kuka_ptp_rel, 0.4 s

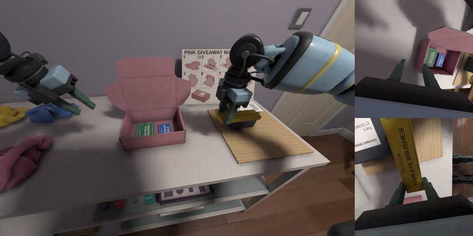R joints 136 45 -87 98 -80 100 -34, 533 -235 123, 0 0 -100, -100 3 1, 44. L joints 137 50 -81 95 101 -84 50, 588 232 175, 25 -30 -92, 2 -95 32, 45. Torso joints 283. Base. Head -9 40. Camera 234 -15 394, 76 -12 -64, -16 -99 0

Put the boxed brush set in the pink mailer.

R: PTP_REL {A1 -0.10, A2 -18.60, A3 -0.56, A4 -13.37, A5 -0.52, A6 -1.59, A7 4.55}
R: GRIP(42.2)
L: PTP_REL {A1 0.00, A2 0.00, A3 -0.01, A4 0.13, A5 -0.03, A6 0.02, A7 0.12}
